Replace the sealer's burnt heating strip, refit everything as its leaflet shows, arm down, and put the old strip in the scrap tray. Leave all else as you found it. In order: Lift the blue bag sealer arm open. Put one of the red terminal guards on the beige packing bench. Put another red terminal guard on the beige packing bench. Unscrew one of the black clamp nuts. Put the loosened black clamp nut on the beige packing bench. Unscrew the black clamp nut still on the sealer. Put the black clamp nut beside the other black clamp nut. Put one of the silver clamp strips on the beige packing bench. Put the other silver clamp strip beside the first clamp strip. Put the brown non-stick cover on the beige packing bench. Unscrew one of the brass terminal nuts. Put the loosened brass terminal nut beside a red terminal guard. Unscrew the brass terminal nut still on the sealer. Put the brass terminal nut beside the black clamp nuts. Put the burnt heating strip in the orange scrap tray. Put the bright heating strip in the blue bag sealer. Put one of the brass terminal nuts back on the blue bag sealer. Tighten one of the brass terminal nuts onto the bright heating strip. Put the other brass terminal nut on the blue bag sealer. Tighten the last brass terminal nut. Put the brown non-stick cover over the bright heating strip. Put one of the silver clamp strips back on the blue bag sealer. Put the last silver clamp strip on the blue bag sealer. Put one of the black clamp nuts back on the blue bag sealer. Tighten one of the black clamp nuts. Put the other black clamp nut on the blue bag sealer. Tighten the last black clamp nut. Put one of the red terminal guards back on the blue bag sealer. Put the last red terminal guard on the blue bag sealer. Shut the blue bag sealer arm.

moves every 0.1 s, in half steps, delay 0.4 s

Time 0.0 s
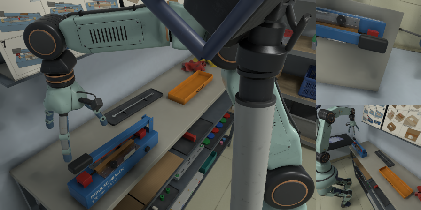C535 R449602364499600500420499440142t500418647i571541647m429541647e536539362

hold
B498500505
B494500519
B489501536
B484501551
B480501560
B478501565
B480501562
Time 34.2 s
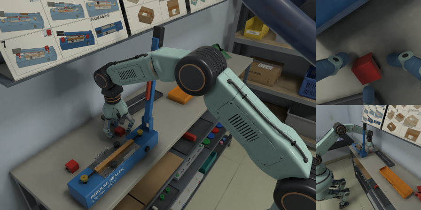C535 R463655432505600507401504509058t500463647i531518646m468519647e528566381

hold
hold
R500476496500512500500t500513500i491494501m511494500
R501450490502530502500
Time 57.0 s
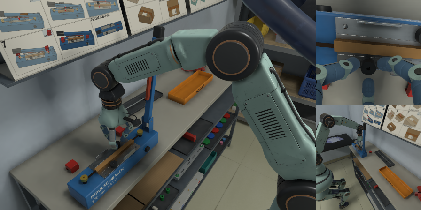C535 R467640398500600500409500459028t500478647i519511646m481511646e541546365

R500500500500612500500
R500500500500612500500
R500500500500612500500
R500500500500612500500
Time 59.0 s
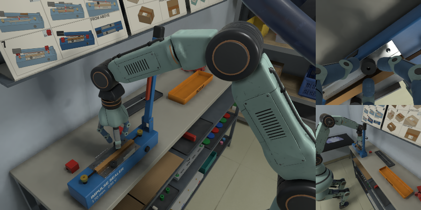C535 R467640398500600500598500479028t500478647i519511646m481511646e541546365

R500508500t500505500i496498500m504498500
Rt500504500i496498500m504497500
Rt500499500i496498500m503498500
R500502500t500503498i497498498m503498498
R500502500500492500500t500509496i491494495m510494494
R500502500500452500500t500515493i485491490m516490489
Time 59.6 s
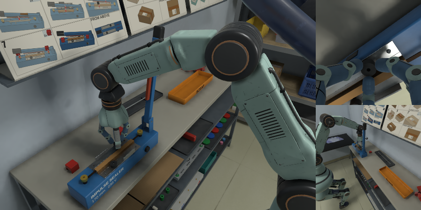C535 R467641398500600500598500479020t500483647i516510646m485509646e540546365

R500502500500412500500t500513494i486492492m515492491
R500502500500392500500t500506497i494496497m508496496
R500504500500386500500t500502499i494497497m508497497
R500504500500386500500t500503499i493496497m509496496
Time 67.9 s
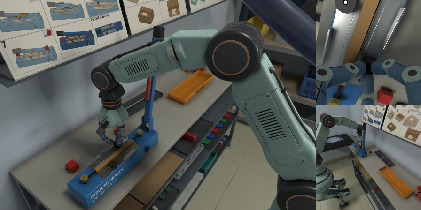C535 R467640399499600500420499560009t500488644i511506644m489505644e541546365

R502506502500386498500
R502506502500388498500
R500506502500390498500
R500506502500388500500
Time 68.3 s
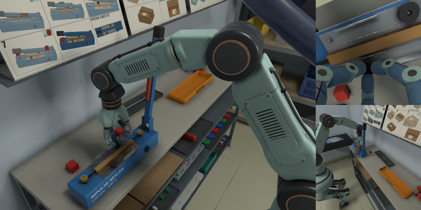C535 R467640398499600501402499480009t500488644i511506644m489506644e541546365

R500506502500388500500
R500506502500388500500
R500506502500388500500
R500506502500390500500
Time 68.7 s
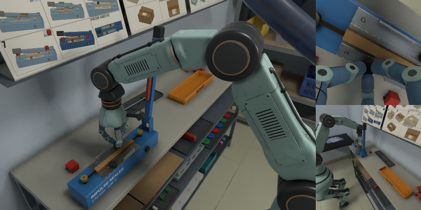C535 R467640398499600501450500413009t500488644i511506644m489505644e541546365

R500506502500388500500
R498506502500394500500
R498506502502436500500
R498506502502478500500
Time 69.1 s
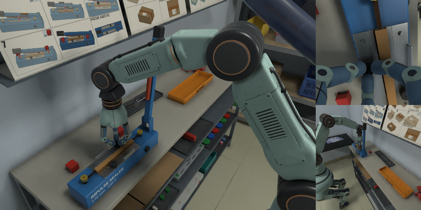C535 R467640398499600500531500405009t500488644i511506644m489505644e541546365

R498506502500496500500
hold
hold
R498504500
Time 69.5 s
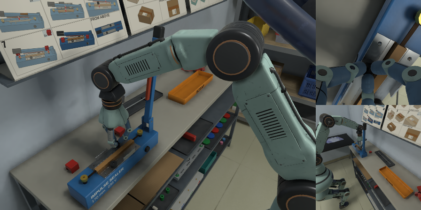C535 R467640398499600501580501440009t500488644i511506644m489506644e541546365

R498502502t500504498i491495495m509496495
R498500502t500496501i501501500m500501500
R498498500500508500500t500490503i507504502m493505502
R498498500500548500500t500489503i509505502m491506502
R500500500500590500500t500493502
R500500500500606500500i504502501m496502501
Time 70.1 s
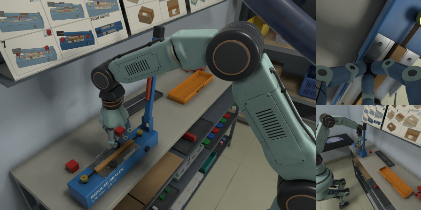C535 R467640398500600501580501441009t500488644i511506644m489506644e541546365

R500500500500610500500
R500500500502610500500
R500500500502610500500
R500500500500610500500
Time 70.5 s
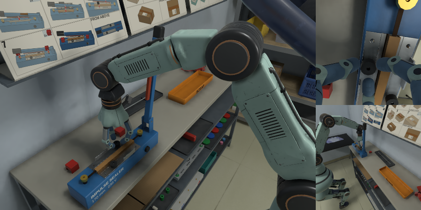C535 R467640398500600500546501411028t500478647i519511646m481511646e541546365

R500500500500610500500
R500500500500610500500
R500502500500606500500
R500504500500576500500
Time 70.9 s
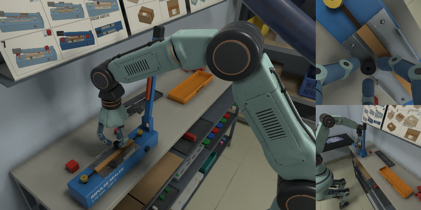C535 R467640398500600501465501406029t500478647i520511646m480511647e541546365

R500506500500542500500
R500506500500518500500
R500506500
hold
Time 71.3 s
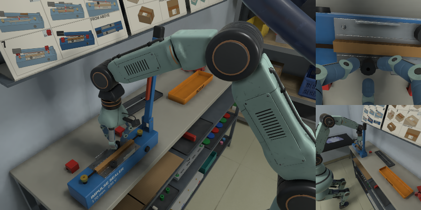C535 R467640398500600501409500458029t500478647i520511646m480511647e541546365

R500502500
hold
hold
Rt500505500i496498500m504498500
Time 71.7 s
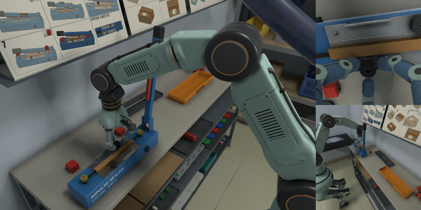C535 R467642398500600501405500470029t500478647i520511646m480511647e540547365

hold
Rt500505500i496498500m505498500
Ri496498500m505497500
Rt500500499i496498500
Rt500507497i492496496m508495496
Rt500515493i484491490m517490489
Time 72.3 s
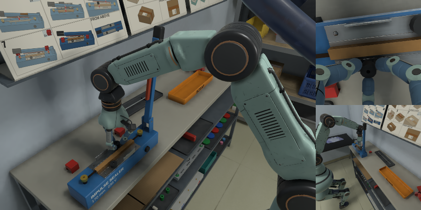C535 R467642398500600501405500470022t500482647i517510646m483510647e540547365

Rt500521489i477487484m523487483
Rt500517492i481489488m520489487
R500498500t500513494i485491491m515492491
R500496500
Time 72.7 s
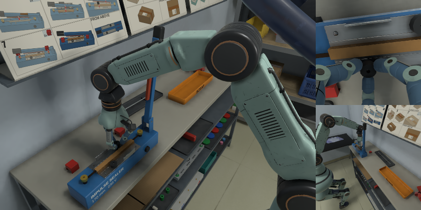C535 R467642398500600501405500470018t500483646i514508646m485508647e540547365

R500496500
R500496500500496500500
R500494500500470500500
R500490500500446500500
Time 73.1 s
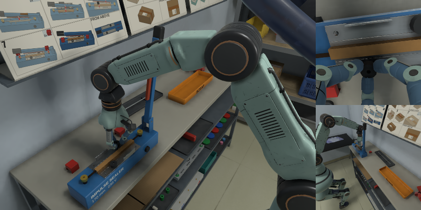C535 R467641398500600501405500470016t500484646i514508646m486507646e540547365

R500480500500460500500t500514493i484490490m517492490
R500472500500486500500t500516492i482488488m519491488
R500480500t500517491i481488487m520491487
hold
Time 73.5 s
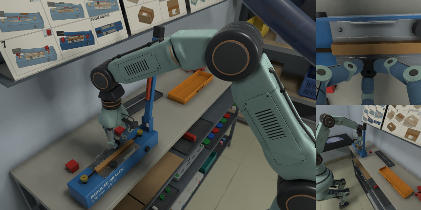C535 R467640398500600501410500455016t500484646i514508646m486507646e541546365

Rt500514493i484490490m516492491
Rt500513494i485490491m514493492
R498498500t500511495i486491492m513494493
R486490499498502500500t500510495i488492493m511495494
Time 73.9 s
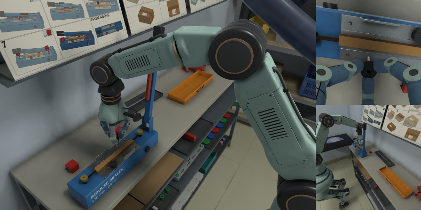C535 R467636398500600501417500445016t500484646i514508646m487507645e542545364

R470484495498506500500t500508496i490493494m510495495
R445496490500512500500t500508497i491494495m508496496
R425518488500516500500t500507497
R421542488498518498500
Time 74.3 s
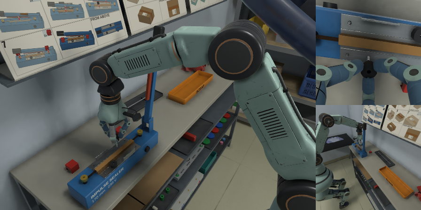C535 R467635398500600501416500445016t500484646i515508646m487508646e542545364

R431560489498516500500t500508496m508495496
R452572493500510502500t500509496i489494495m509494496
R470576495500506502500i489494494
R486564497
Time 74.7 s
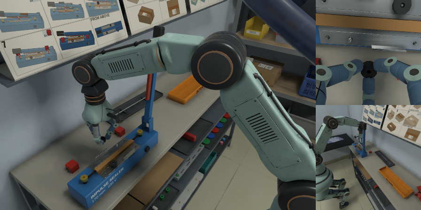C535 R454637396500600500412500453017t500483646i515508646m486509646e534552365

R494548499t500507497i491495495m508495496
R500534500t500506497i493495496m507496496
R502528500t500506498i494496497m506497497
R500516500i494495497
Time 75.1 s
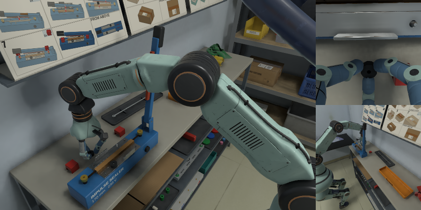C535 R444652395501600499408500460017t500484646i515508646m486508646e522564367

hold
Rt500506497i492495496m507496497
Rt500507496i491494495m508495496
Rt500506497i493495496m507496497
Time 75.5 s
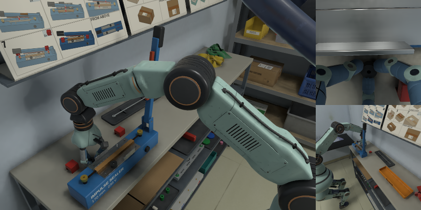C535 R444659395500600499408500460017t500484646i515508646m486508646e520567368

Rt500502499i498498499m502499499
Rt500499500i501501500m499501500
Rt500497500i503502500m497502500
Rt500495500i504503500m495503500
Rt500491500i508505500m492504500
Rt500493501i505503501m494503501
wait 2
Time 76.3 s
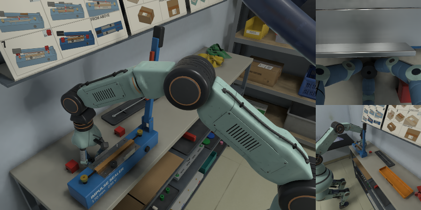C535 R444659395500600499408500460022t500481646i517509646m484510646e520567368

hold
R500478500
R500454500
R500430500500502500500
R502416500500508498500
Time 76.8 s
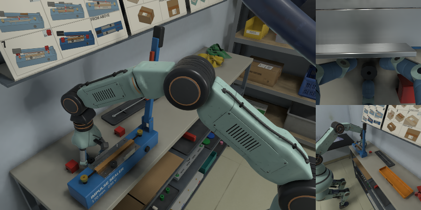C535 R444659395500600499408500460036t500474647i523513647m478513647e520567368

R507410495500530498500
R511416489500554500500
R518436486502576500500
R522462484502594498500
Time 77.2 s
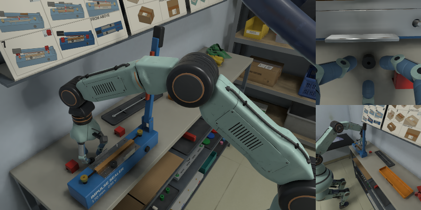C535 R444650395500600499408500460036t500474647i523513647m478513647e522564367

R522482482500600498500
R524494482500602498500
R524500482500604500500
R524500482502602500500
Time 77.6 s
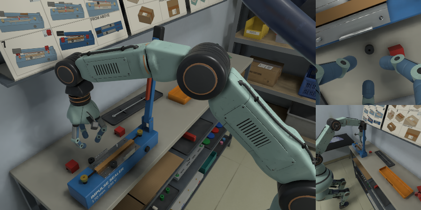C535 R447633393500600499400500497036t500474647i523513647m478513647e527557365

R524500482500602498500
R524500482500604500500
R524500482500604500500
R524498480500602500500
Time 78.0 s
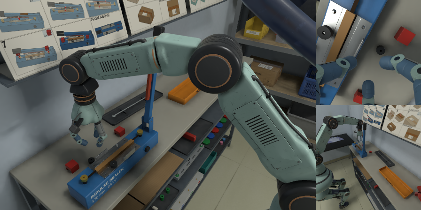C535 R452631389500600500426500568036t500474647i523513647m478513647e532552362

R522500480502604500500
R522500482502604498500
R524500482500604500500
R524502482500602500500
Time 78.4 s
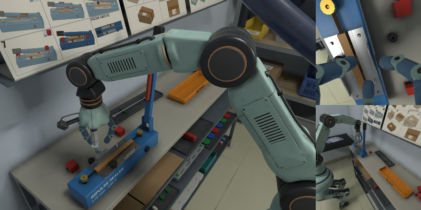C535 R457631385500600500495500600036t500474647i523513647m478513647e537547360

R524504482500602500500
R522510482500600500500
R518520486500582500500
R513528489500560500500
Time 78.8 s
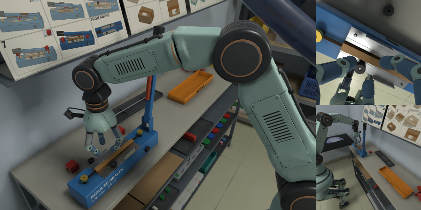C535 R462631381499600500567500574036t500474647i523513647m478513647e542543358

R507518495500532500500
R502506498
hold
hold
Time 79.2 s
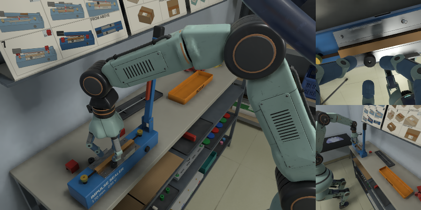C535 R467633377499600500599501512036t500474647i523513647m478513647e546541357

R500506500t500504500i497498500m503498500
R502512500t500509497i490494496m510494496
R502516500t500504500i497498500m503498500
R502516500t500510496i488493495m512493495
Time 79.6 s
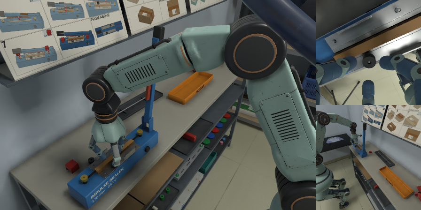C535 R468636376499600500600501498036t500474647i523513647m478513647e546541357

R500514500t500498501i503502502m497502502
R500510500
hold
Ri503502501
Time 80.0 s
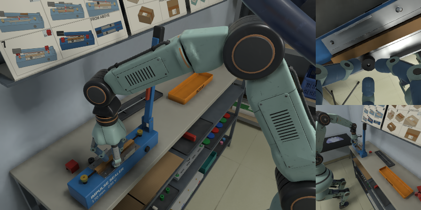C535 R468638376499600500600501498023t500480646i517509645m483509645e545541357

hold
hold
R500506500t500504500i496498500m505497500
R500512500
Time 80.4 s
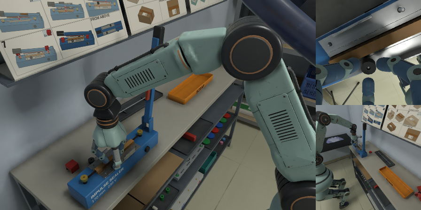C535 R468640376499600500600501498027t500478646i519511647m481511647e545542357

Rt500504500
Rm501499500
Rt500504498i494496497m507496496
R500504500500492498500t500504498i494496497
R500504500500450498500t500505498i494496497m508496496
